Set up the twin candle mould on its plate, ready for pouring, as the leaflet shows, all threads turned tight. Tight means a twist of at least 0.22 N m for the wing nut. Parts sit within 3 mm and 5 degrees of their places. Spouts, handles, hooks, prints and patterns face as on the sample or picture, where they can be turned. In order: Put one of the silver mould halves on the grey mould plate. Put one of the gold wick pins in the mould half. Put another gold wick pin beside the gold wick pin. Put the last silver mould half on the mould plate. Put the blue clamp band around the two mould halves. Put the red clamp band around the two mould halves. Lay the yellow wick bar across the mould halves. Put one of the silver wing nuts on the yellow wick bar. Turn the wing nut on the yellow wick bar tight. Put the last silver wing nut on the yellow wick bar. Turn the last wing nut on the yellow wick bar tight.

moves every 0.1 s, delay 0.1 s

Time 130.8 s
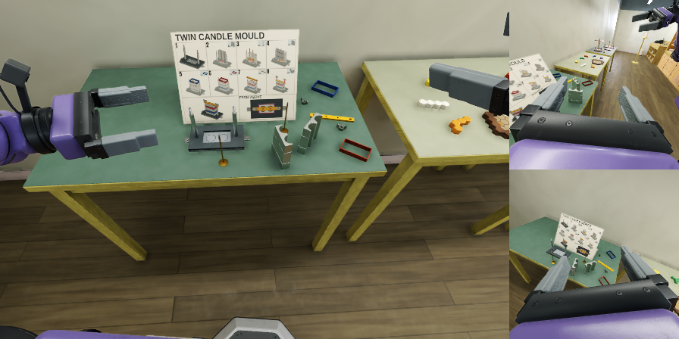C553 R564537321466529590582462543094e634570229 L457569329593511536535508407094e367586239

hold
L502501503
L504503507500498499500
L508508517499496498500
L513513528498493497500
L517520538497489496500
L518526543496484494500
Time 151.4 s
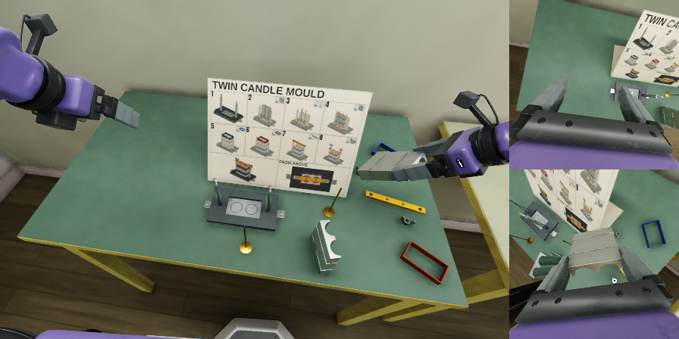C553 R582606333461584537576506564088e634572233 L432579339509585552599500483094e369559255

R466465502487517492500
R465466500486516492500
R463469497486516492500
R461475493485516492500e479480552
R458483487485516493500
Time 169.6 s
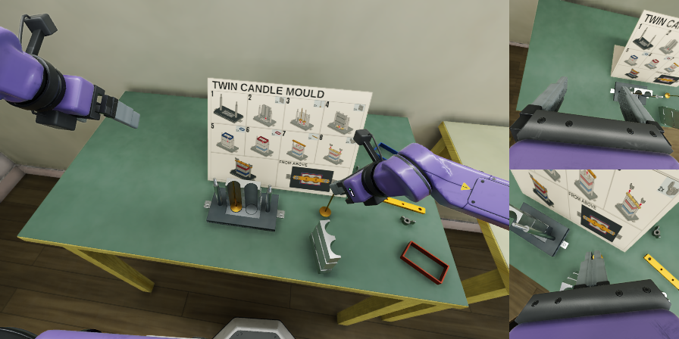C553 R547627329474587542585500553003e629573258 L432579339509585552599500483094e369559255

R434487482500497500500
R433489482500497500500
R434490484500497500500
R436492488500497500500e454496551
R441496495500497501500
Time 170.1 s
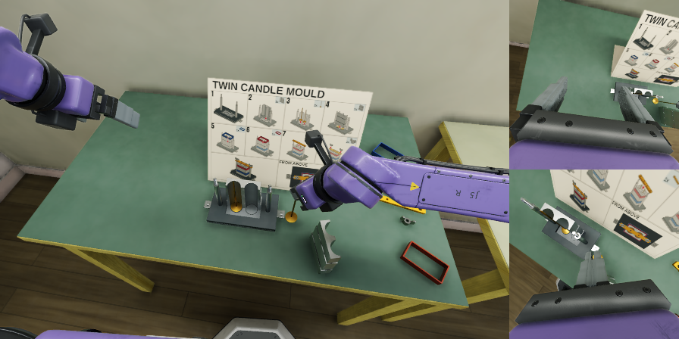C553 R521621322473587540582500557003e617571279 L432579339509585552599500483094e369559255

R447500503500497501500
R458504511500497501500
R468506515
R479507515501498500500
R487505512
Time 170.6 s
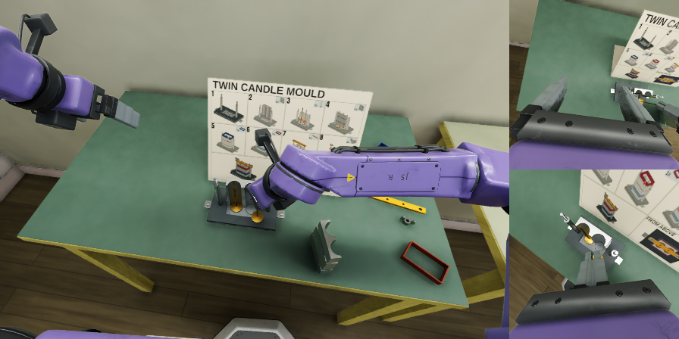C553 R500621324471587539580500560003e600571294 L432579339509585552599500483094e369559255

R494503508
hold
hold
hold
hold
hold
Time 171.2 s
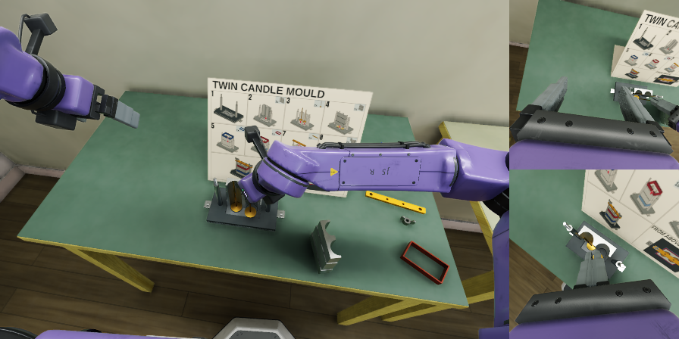C553 R496623327470587539580500561003e596572296 L432579339509585552599500483094e369559255

hold
R501501501
R501502504
R502504509
R502506512
R502508513
R502509511
R501508507
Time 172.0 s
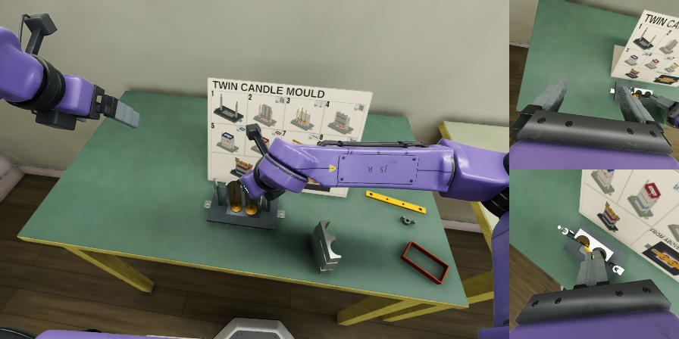C553 R497625330470587539580500561003e596573296 L432579339509585552599500483094e369559255

R501508504
R500506501
R500505500
R500503500
hold
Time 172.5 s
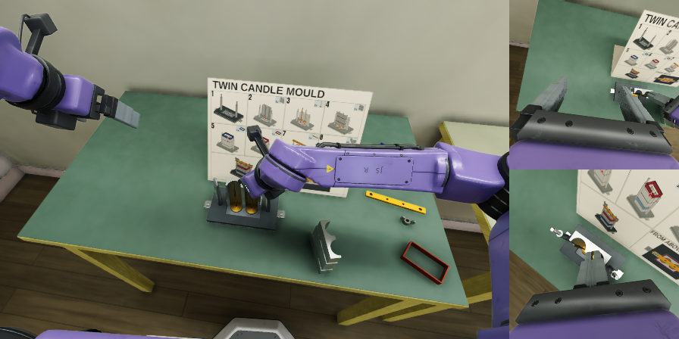C553 R497628332470587539580500561003e596575296 L432579339509585552599500483094e369559255

hold
hold
R500500500500500500521
hold
hold
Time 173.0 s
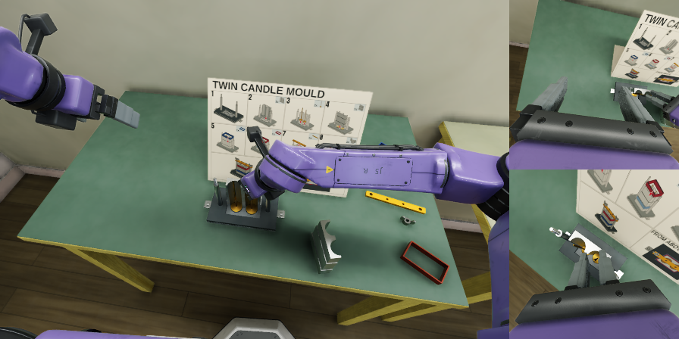C553 R497628332470587539580500561024e596575296 L432579339509585552599500483094e369559255

hold
R500499500 L502500499
R501495499 L509502497500503500500
R502489498 L520506493500506500500
R505479496 L537511488499512500500
R510471496500501500500 L552515482499517500500
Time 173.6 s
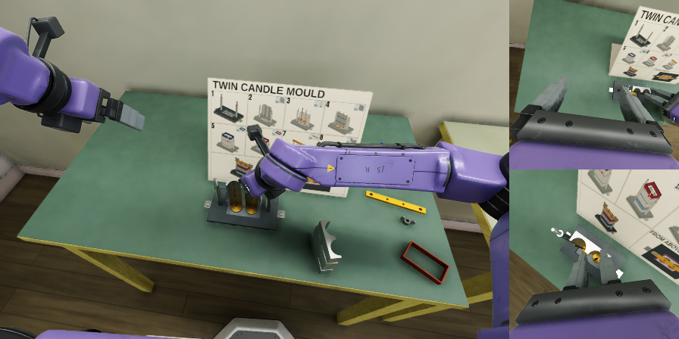C553 R498626332470587539580500561024e596574296 L436580337511585552598500480094e369559255

R522468500500504501500 L563518478499521501500
R537470506500507501500 L568520476499522501500
R551475513500510501500e535494475 L569521476499523500500
R560480517501512500500 L569522476498523500500
R564486519501513500500 L568524476498523500500
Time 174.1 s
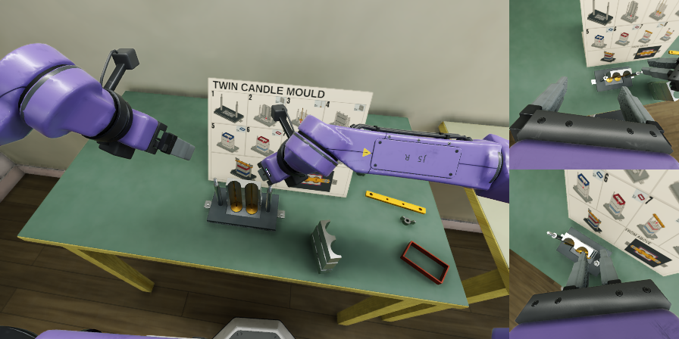C553 R510614334473587542584500554024e605569290 L461589329524586545588501452094e374550263

R566490520501513500500 L567526476498523500500
R567493520501513500500 L566528476499523500500
R568494520501514500500 L566528476499523500500
R568496520501514500500 L565529476499523500500
R568497520500514500500 L565529475499523500500
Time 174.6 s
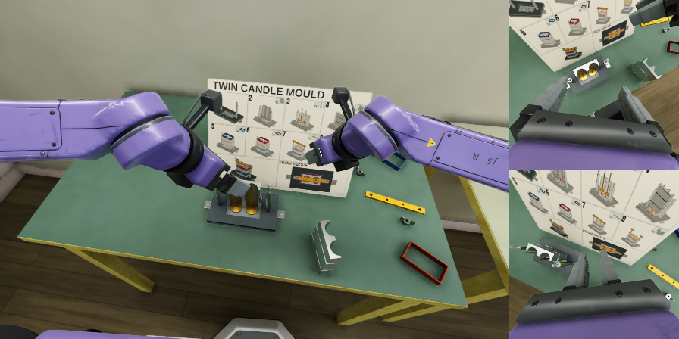C553 R535611341480586547592500539024e620569275 L486599320534587535570501429094e387540279

R568499520501513500500 L564531476499523500500
R568500520501513500500 L563532476499523500500
R565502519501513500500e513508474 L562533477499523501500
R561504518501512500500e510508478 L561534477500523501500
R552505515501510500500e507504482 L559533478500522501500
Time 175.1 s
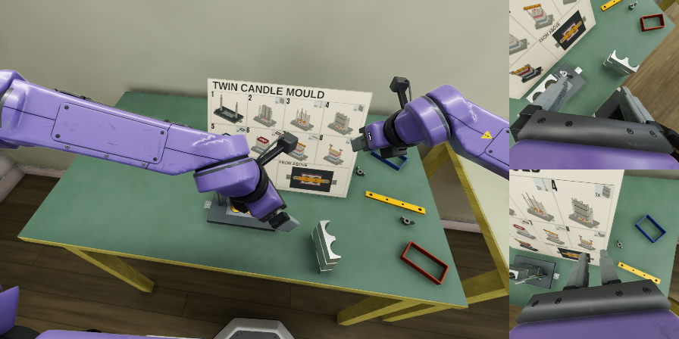C553 R566610350490585551598501518024e628570262 L515613309542589519541500409094e409538296

R543504512501508499500e506502486 L556532479500521500500
R530502508500506499500 L548527482500518500500
R519501505500504499500 L539523485500515500500
R510500503 L528516490500511500500
L518510493500507499500
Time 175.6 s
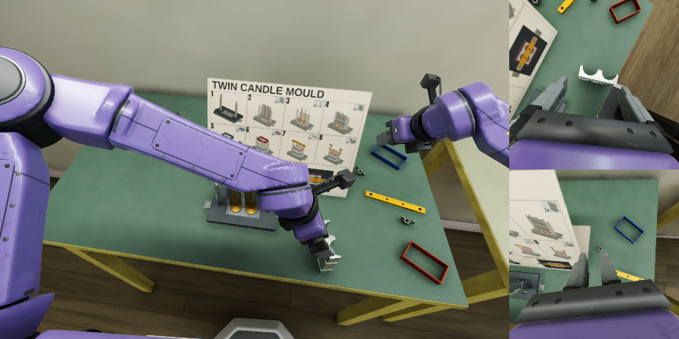C553 R581612355495585552600500509024e630571256 L536625301544589507515500401094e432544306

L510505496500504499500
hold
hold
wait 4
L501504501
L502509502
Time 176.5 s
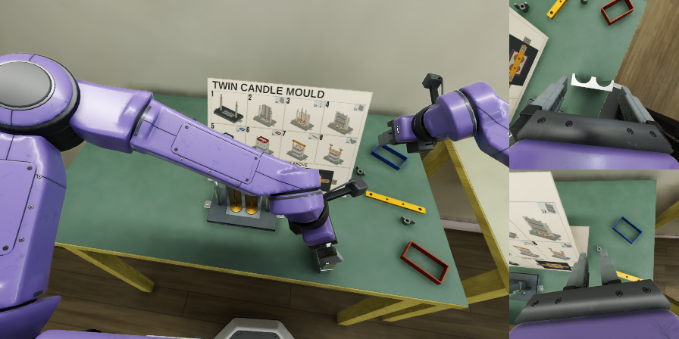C553 R582612355496585553600500508024e630571256 L539627299545589504510500400094e437547307

L504515503
L504519502
L504520501
L503518501
L502515500
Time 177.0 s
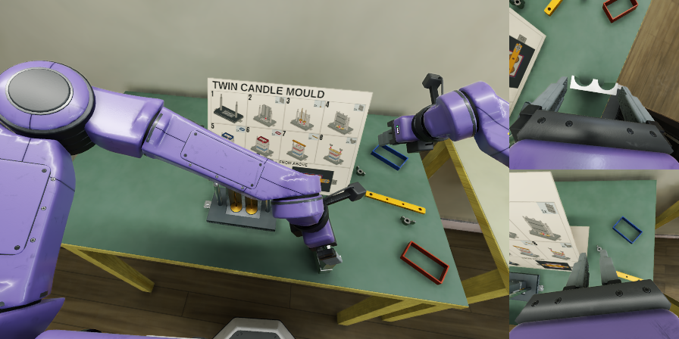C553 R582612355496585553600500508024e630571256 L541633300545589504510500400094e440550308

L501510500
L501506500
hold
hold
L500500500501499500460
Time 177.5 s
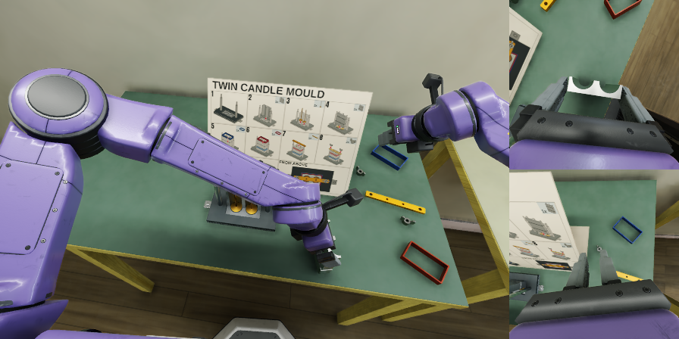C553 R582612355496585553600500508024e630571256 L541637300545589504510500400094e441552309

L500500500501499500460
L500500500500500500490
L500500500500500500490
L500500500500500500490
hold
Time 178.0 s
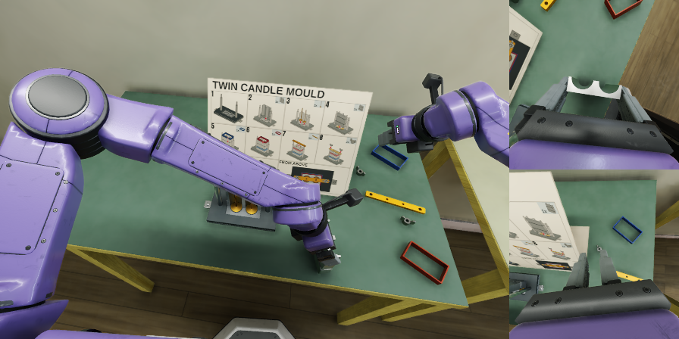C553 R582612355496585553600500508024e630571256 L542637300545589504510500401088e441552309

hold
L499495500
L496490499500498500500
L490482499500493500500
L483477498500488500500
L476474498501483500500
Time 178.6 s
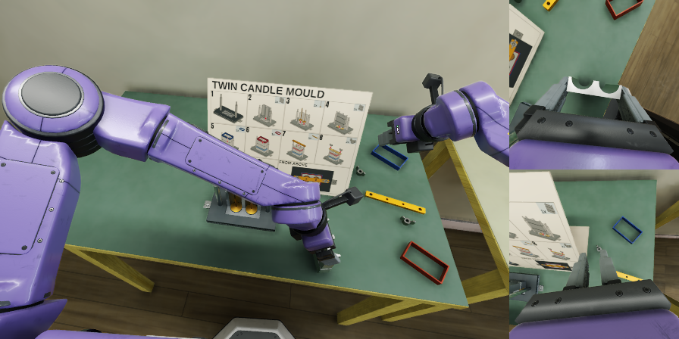C553 R582612355496585553600500508024e630571256 L540635300545589506513500401088e440551308

L471475498501479500500
L468478498500477500500
L468480499500476499500
L468483501500476499500
L468486505500476499500
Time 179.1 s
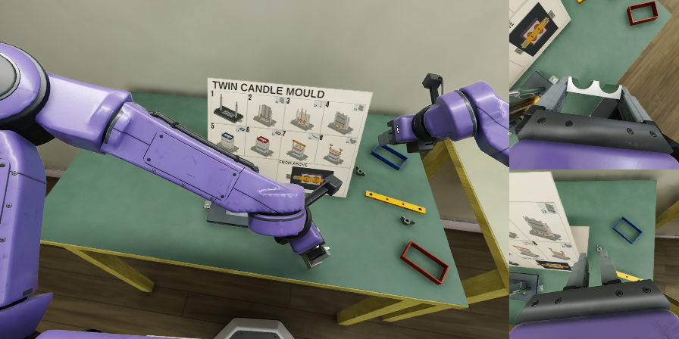C553 R582612355496585553600500508024e630571256 L529626300541589519541500409088e431542305

L467491510500476500500
L468497514500476500500
L468502519500476500500
L469505522500476500500
L469507524500476500500
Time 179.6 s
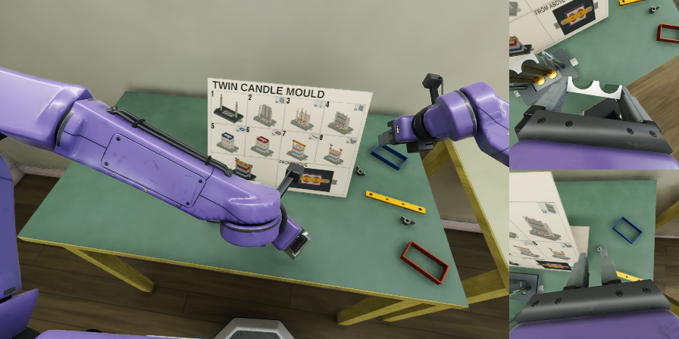C553 R582612355496585553600500508024e630571256 L516623304533589532569500428088e423538301

L469507524500476500500
L468507524500476500500
L468507523500476500500
L469507523501477500500
L470507521501478500500
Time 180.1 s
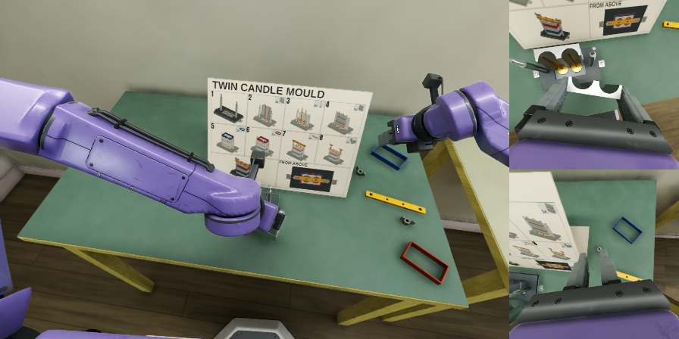C553 R582612355496585553600500508024e630571256 L502626314520589541590500456088e417539300

L474506519500481500500
L479505515500484500500
L485503510500488500500
L491501506500492500500
L495500503
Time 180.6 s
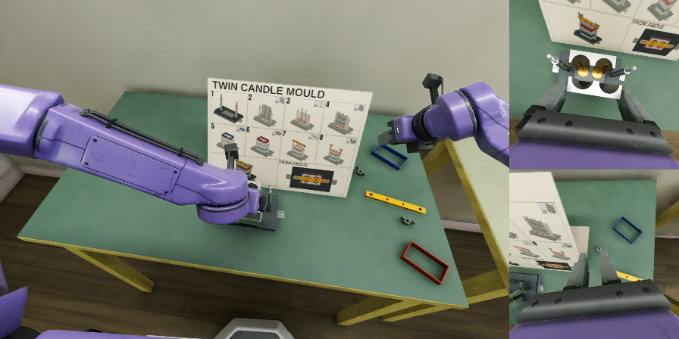C553 R582612355496585553600500508024e630571256 L492629322508589545598500482088e414540299

L498499501
hold
L500498499501500500500
hold
hold
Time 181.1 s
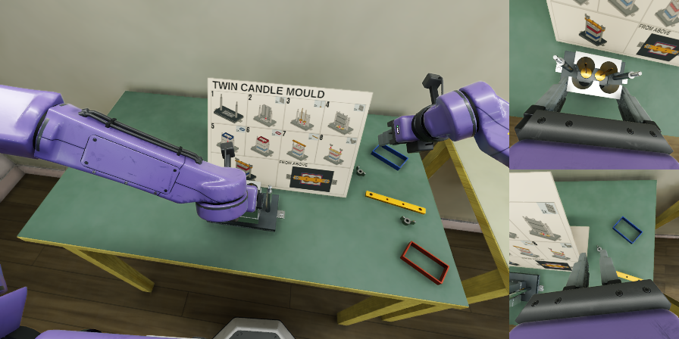C553 R582612355496585553600500508024e630571256 L491630323507589545599500486088e413540299

hold
L500500503
L501501507
L502503512501500500500
L502505515
L502505514
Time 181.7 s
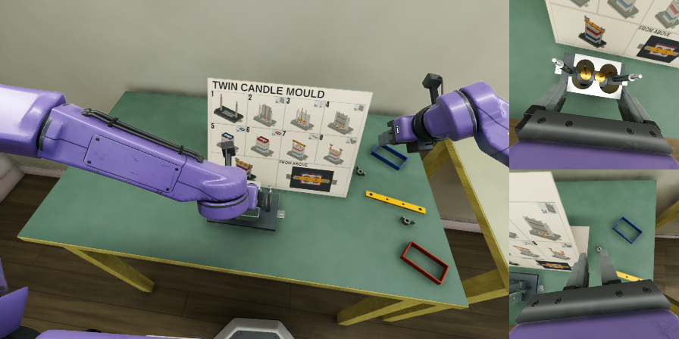C553 R582612355496585553600500508024e630571256 L491630325507589546599500485088e414541300

L501505510
L501504505
L500504502
L500504500500500500500
L500503500
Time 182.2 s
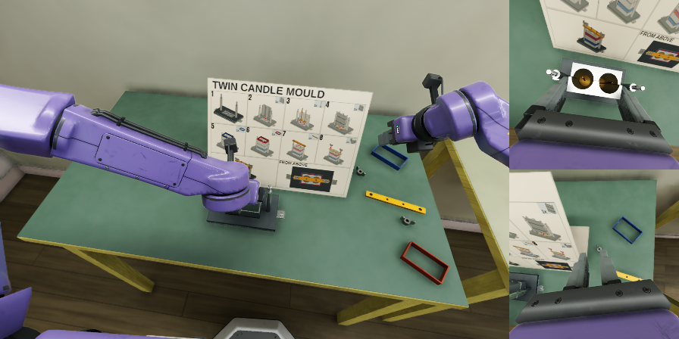C553 R582612355496585553600500508024e630571256 L492633329507589546599500485088e415543301

L500503500
L500503500
L500502500
L500501501
hold
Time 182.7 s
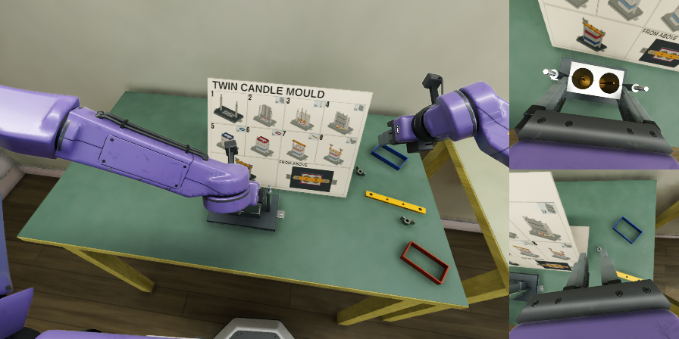C553 R582612355496585553600500508024e630571256 L492635329507589545599500485088e415544302

hold
hold
L500500501500500500510
hold
hold
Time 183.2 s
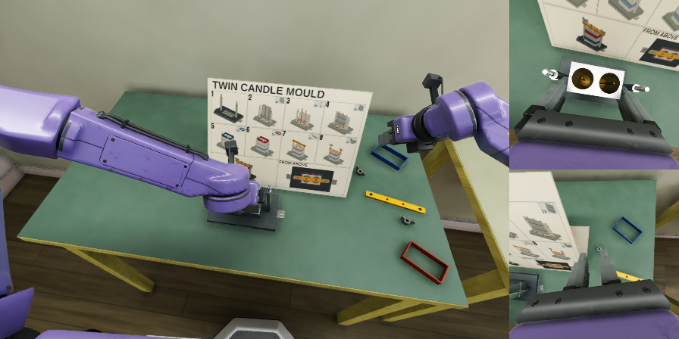C553 R582612355496585553600500508024e630571256 L492635329507589545599500485089e415544302

hold
R501501500500500500540 L500499499
R506505503501497500540 L500495498
R513512507503494501536 L500490497
R525523512505488501500 L499481495
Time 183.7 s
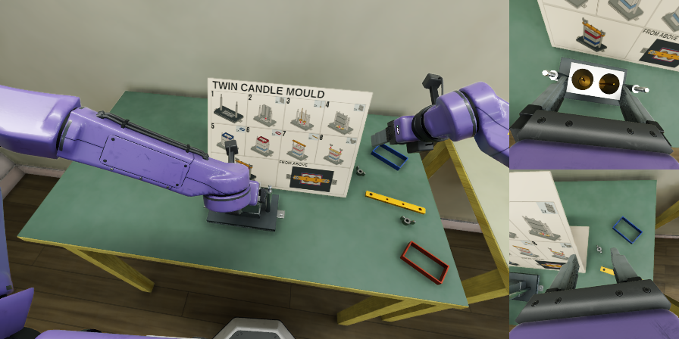C553 R582612355496585553600500509064e630571256 L492635329507589545599500485094e415544302

R534533517507482502500 L498474493
R542539520509478502500 L496468493
R545541522510477503500 L491467496
R546541522510477504500 L476469505501500500500
R546541522510477504500 L459472515502500500500
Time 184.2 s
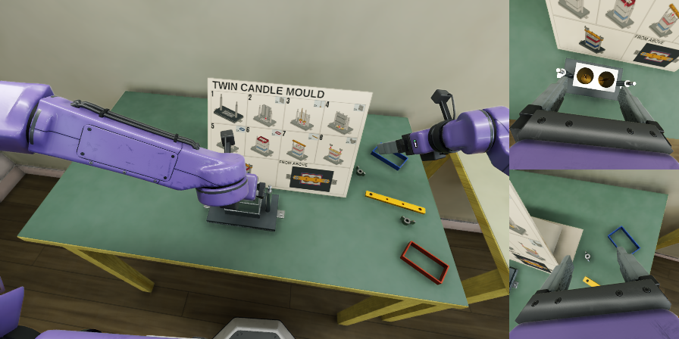C553 R594623361482580557595500530080e632575251 L491626327507589545599500485094e411539298

R544540521509478505500 L446476522502501500500
R541538520509479504500 L440478525502501500500
R535532517507482504500 L438482526502501500500
R529527514506485504500 L438485526503501500500
R521519510504489503500 L437489526503501500500
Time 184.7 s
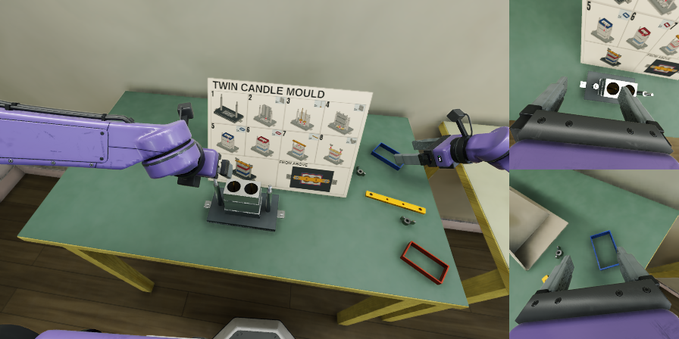C553 R614642370457571556579500561080e629582259 L470614335508588548599500484094e390540283

R513513506503492502500 L437493526503501500500
R506506503 L438497526
L442500524502500500500
R501500500 L450502521502500500500
L459503517
